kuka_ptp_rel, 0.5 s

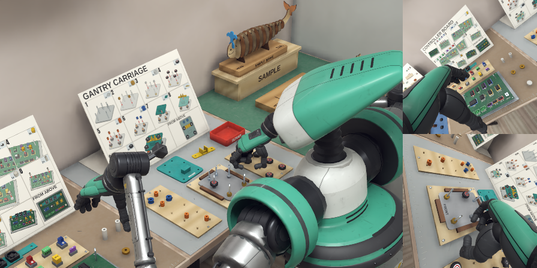R joints 67 80 -71 125 80 -46 -1, 442 -212 891, 2 0 -100, 71 71 2, 18, tips 17 24 106, 17 70 108, 6 44 74, -9 40 66, -21 39 59. L joints -12 73 61 131 85 -98 25, 363 380 1115, 0 0 -100, -100 0 0, 96, tips 15 12 123, 21 -106 124, 4 -106 125, -13 -107 122, -28 -104 102. Torso joints 236. Base. Camera -591 1088 2065, 58 -61 -53, -73 -68 -1

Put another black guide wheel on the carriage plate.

R: PTP_REL {A1 -4.65, A2 13.04, A3 -2.03, A4 8.14, A5 -16.79, A6 6.19, A7 25.69}
R: GRIP(17.9)
L: PTP_REL {A1 -0.03, A2 0.03, A3 -0.06, A4 -0.07, A5 -0.02, A6 0.07, A7 -0.03}
